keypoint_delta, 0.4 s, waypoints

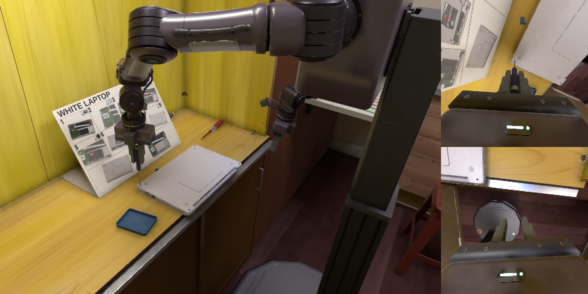R 232 659 1064, -16 99 6, 38 0 92, 32. L -230 618 882, 0 100 0, 98 0 -21, 15. Base. Camera 1501, 3 54 84, 100 -5 0

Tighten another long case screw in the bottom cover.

R500500500 L500499500480500494520500506 B500500500
